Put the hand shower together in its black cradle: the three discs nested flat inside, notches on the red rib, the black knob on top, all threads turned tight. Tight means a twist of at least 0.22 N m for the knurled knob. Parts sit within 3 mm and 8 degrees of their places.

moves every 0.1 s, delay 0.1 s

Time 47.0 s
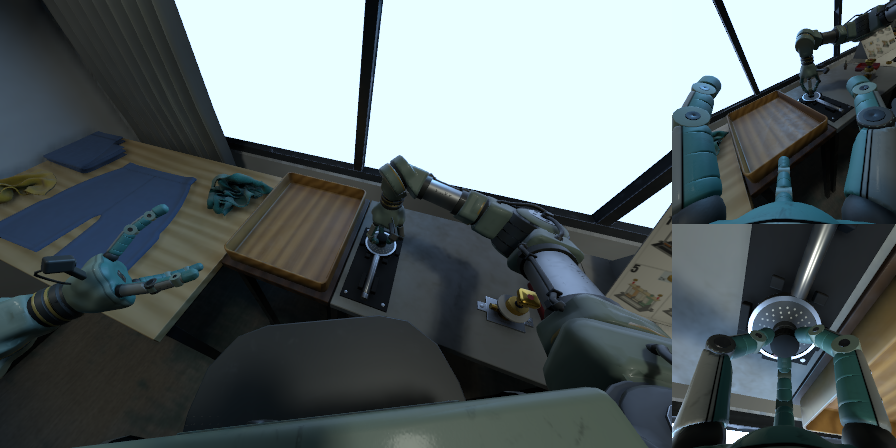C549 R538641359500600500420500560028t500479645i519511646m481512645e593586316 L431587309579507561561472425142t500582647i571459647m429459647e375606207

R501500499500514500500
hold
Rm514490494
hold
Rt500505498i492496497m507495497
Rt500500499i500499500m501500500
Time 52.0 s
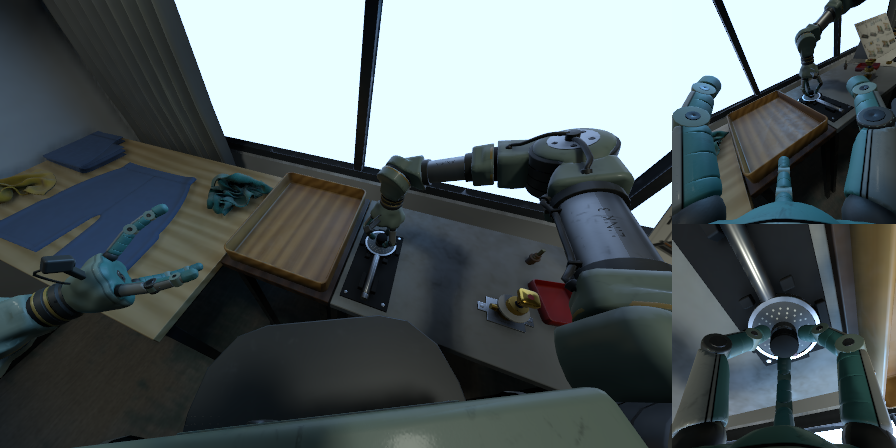C549 R537641359500600500473500596036t500475647i523513646m477513646e591551323 L431587309579507561561472425142t500582647i571459647m429459647e375606206

Rt500505500i497498500m499500500
R500499499500503500500t500501500i497498500m499500500
R500499500500516500500t500503498i497498499m504497498
R501500500500532500500t500507497i493496497m511494496
R501499499500548500500t500509496i491496496m512493495
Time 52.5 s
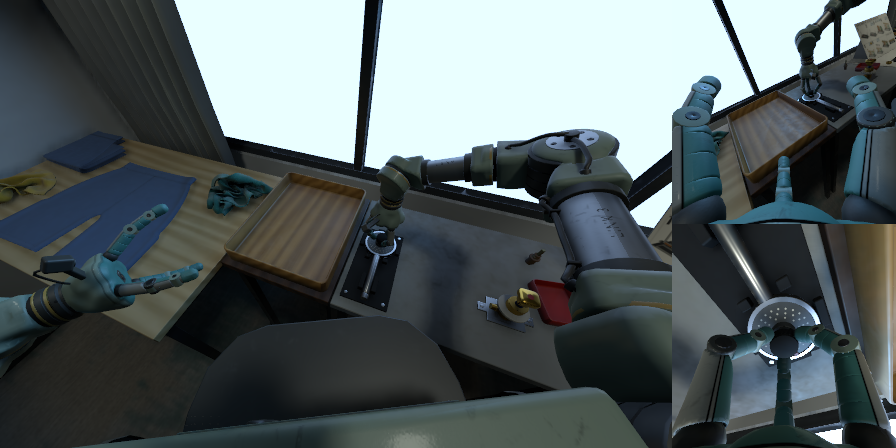C549 R537641359500600500485500599031t500478647i520511646m479513646e591552323 L431587309579507561561472425142t500582647i571459647m429459647e375606206

R501499499500559501500t500510496i489495495m511493495
R501499499500564501500m510492495
R501499499500566500500i489496495
R501499499500566500500
R501499499500566500500i488496495m511491495
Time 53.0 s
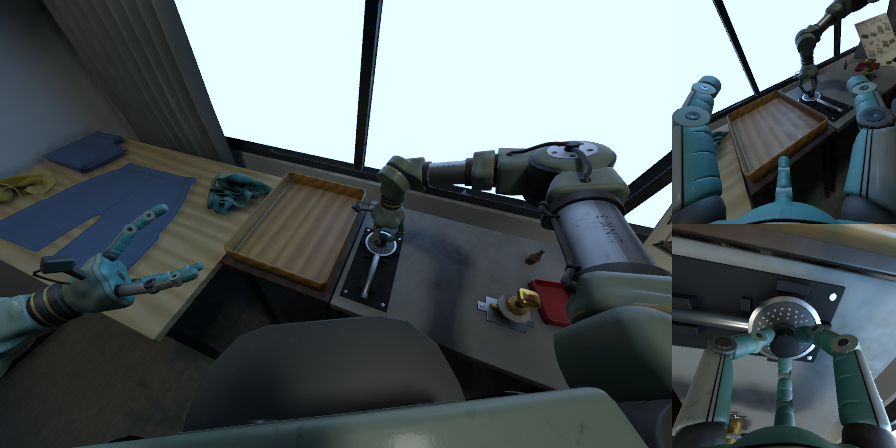C549 R537641359500600500574500567028t500479646i520511646m480513646e592556323 L431587309579507561561472425142t500582647i571459647m429459647e375606206

R501499499500566500500t500510496i487495495
R501499499500566500500e502515498
R501499499500566500500
R501499498500566500500
R500499498500566500500t500511495i486494493m513489493
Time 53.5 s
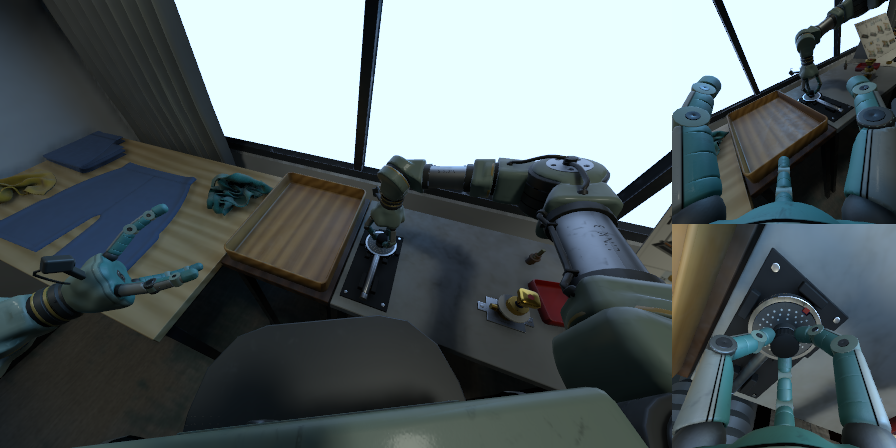C549 R537641359500600500594500466028t500480646i519511646m480513646e594562321 L431587309579507561561472425142t500582647i571459647m429459647e375606206

R500499499500566500500
R500499499500566500500t500509496i488495495m510491495
R501498499500567500500
R501499499500567500500m511491495
R500499499500566500500t500510496i487495494
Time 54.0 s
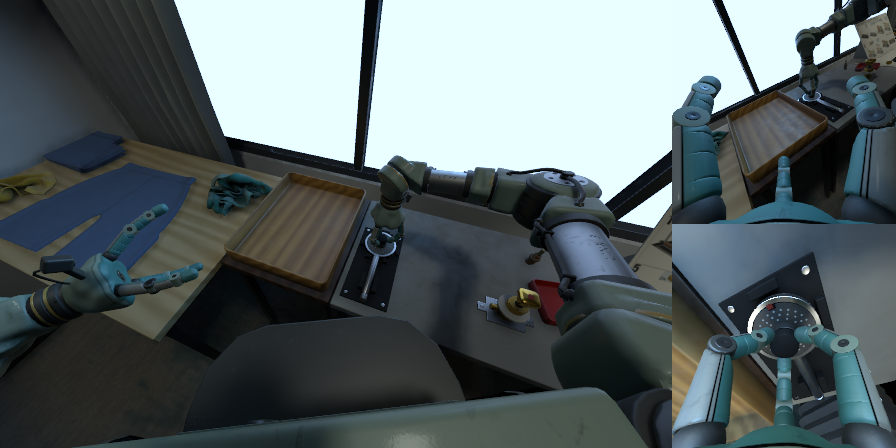C549 R537641359500600500513500401028t500480646i519511646m480512646e595568320 L431587309579507561561472425142t500582647i571459647m429459647e375606206

R500499499500566499500m512490494
R500499499500566499500t500512495i485493493m514489493
R500499500500566500500
R500499500500566500500
R501499499500566500500
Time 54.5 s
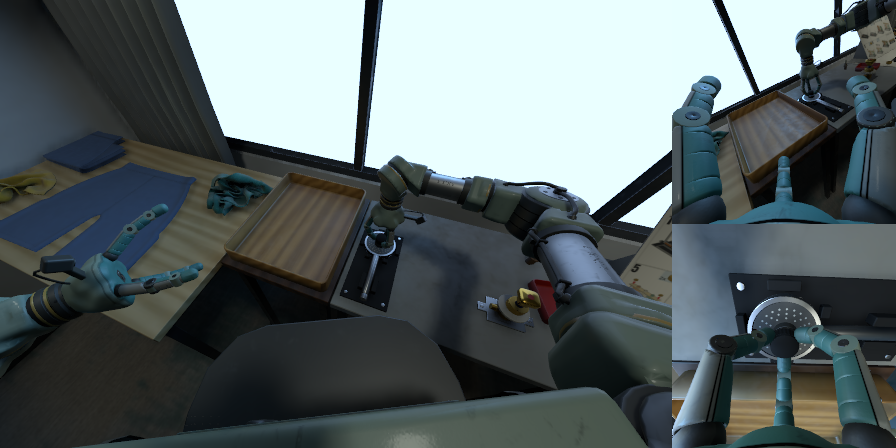C549 R537641359500600500418500443028t500480646i519511646m480512646e595575319 L431587309579507561561472425142t500582647i571459647m429459647e375606206

R501499499500566500500e496520495
R501499499501566500500
R501499499500565500500
R501499499500557500500
R501499500500547500500
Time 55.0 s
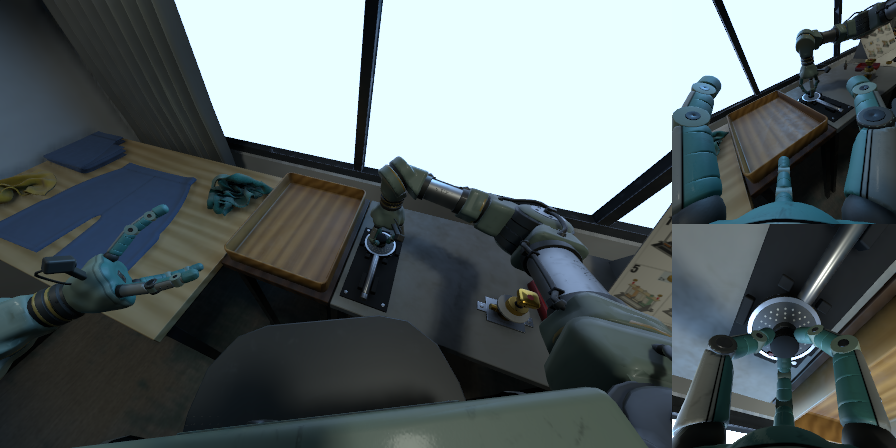C549 R537642359500600500411500545028t500480646i519511646m480512646e594584316 L431587309579507561561472425142t500582647i571459647m429459647e375606206

R500499499500529500500i484493492
hold
R501499499
hold
hold
R501498499t500506498i492497497m508494497
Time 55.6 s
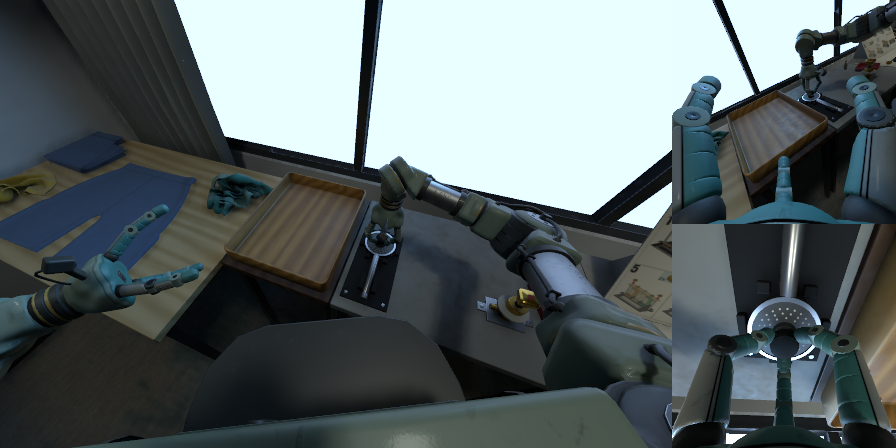C549 R537642359500600500431500572028t500480646i519511646m480512646e593587315 L431587309579507561561472425142t500582647i571459647m429459647e375606206

R501498499500498500500t500499500i500499500m501500500
R501498499500484500500t500499500i501501500m499501500
R501498499500468500500t500498500i502501500m498501500
R501498499500451500500t500497500i503502500m497502500
R500498500500441500500t500496500
R500499499500436500500t500496500
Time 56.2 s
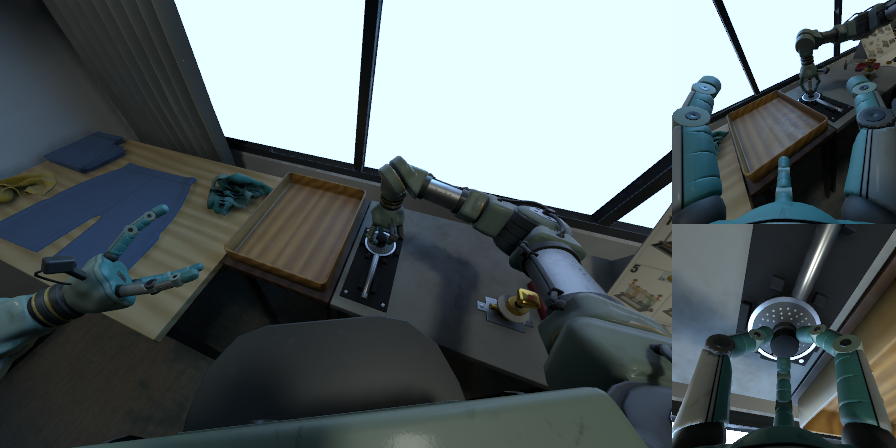C549 R537642359500600500410500543034t500477647i521513646m477513647e594584316 L431587309579507561561472425142t500582647i571459647m429459647e375606206

R501499499500434500500t500497500i502500500
R501499499500434501500t500498500i501500500
R501498500500434501500i501500500
R501498499500434500500i501501500
R501498499500434500500
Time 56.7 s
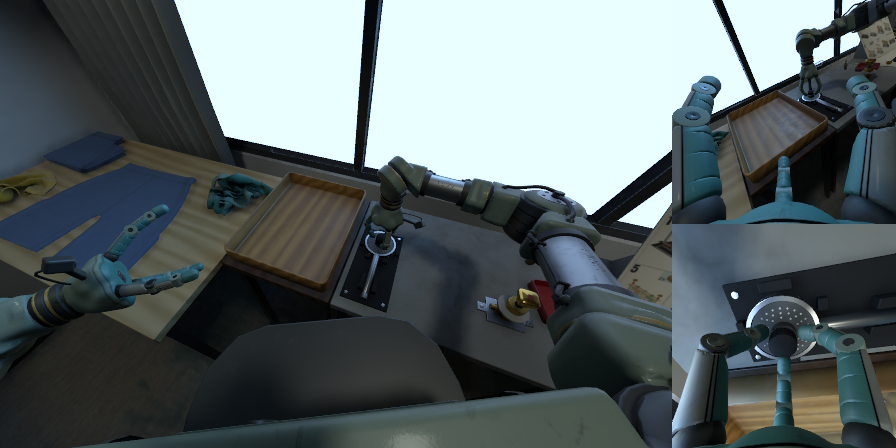C549 R537642359500600500419500441040t500472647i524514646m476514647e595576318 L431587309579507561561472425142t500582647i571459647m429459647e375606206

R501499499500434500500
R501499499500434500500
R501499499500433500500
R500499499500433500500
R500499499500434500500
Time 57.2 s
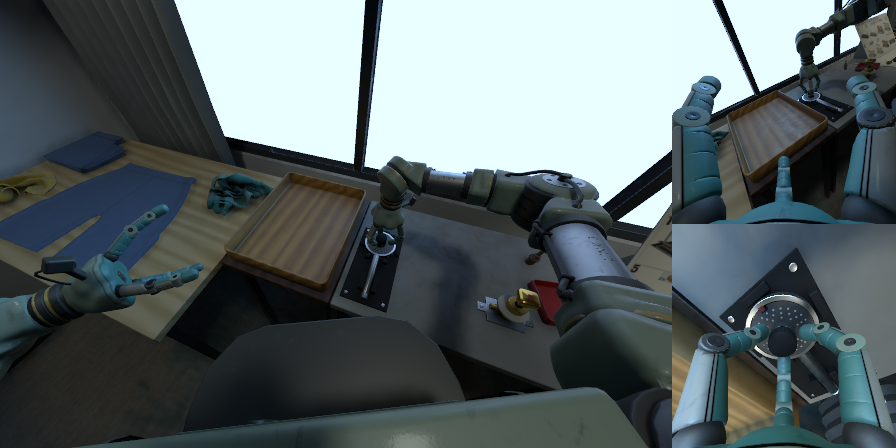C549 R537642359501600500516500401041t500472647i525514646m476514647e595568320 L431587309579507561561472425142t500582647i571459647m429459647e375606206

R501498499500434501500
R501498499500434501500
R501498500500434500500
R501499500500434500500
R501499499500434500500
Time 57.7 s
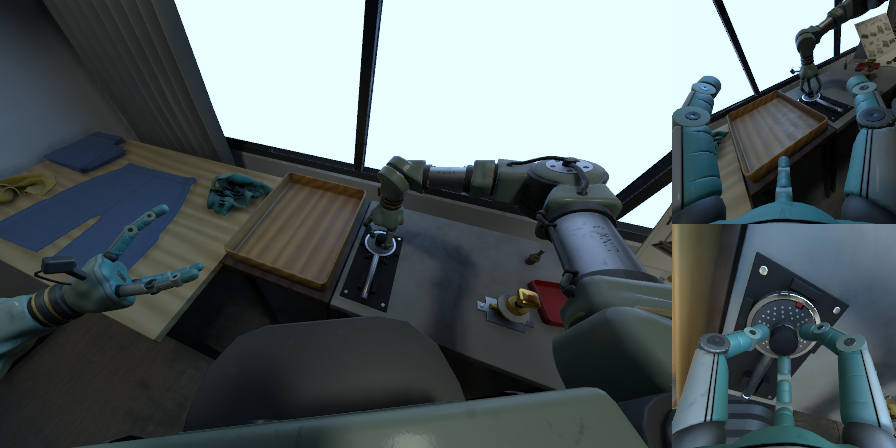C549 R537642359500600500595500469041t500472647i525514646m476514647e594562322 L431587309579507561561472425142t500582647i571459647m429459647e375606206

R501499499500434500500
R501499499500433500500
R501499499500433500500
R501499499500434501500
R501498499500434501500
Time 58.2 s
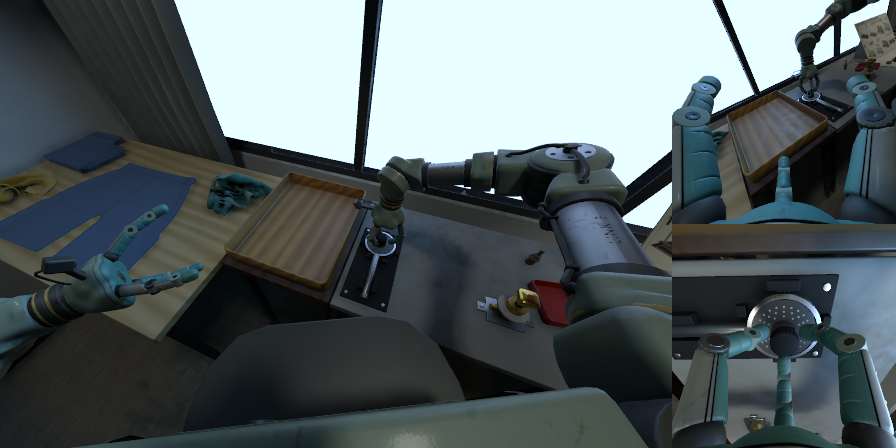C549 R537642359500600500571500570041t500472647i525514646m476514647e592556323 L431587309579507561561472425142t500582647i571459647m429459647e375606206

R501498499500435500500
R500498499500442500500
R500499499500453500500
R500499500500471500500
hold
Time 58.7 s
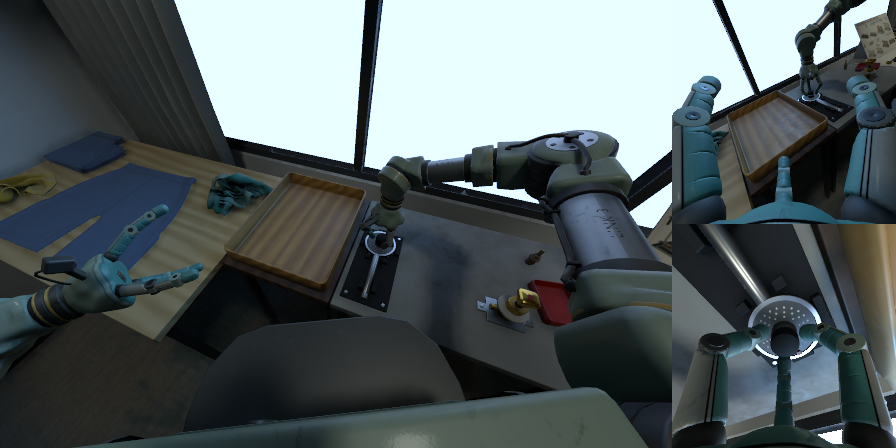C549 R537642359500600500481500598041t500472647i525514646m476514647e591552323 L431587309579507561561472425142t500582647i571459647m429459647e375606206

R501499499
hold
hold
R501499499t500505500i496498500m505497500
R501500499
Rt500505500i496498500
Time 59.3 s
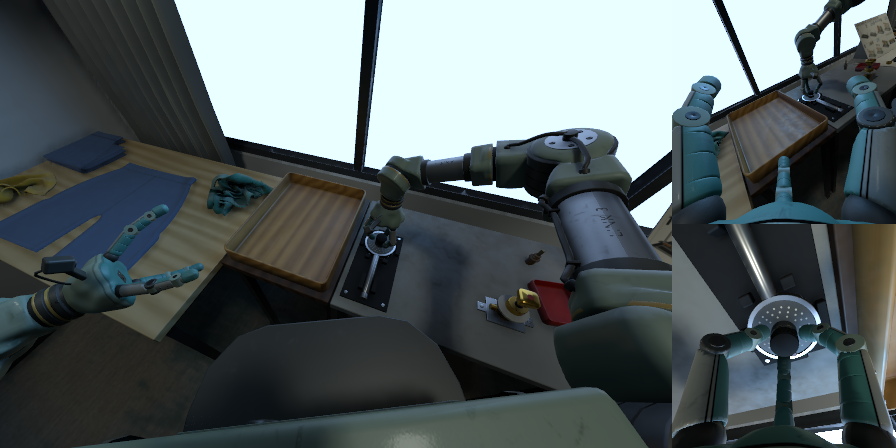C549 R537642359500600500471500596036t500474647i523514646m478513647e590552324 L431587309579507561561472425142t500582647i571459647m429459647e375606206

Rt500505500i496497500m505497500
Rt500503500i496497500m501499500
R501499499500502500500t500503499i496498499m505497498
R501499499500516500500t500508496i490494495m511494494
R501500499500532500500t500513494i485491492m517490491
R501499499500549500500t500513494i484491491
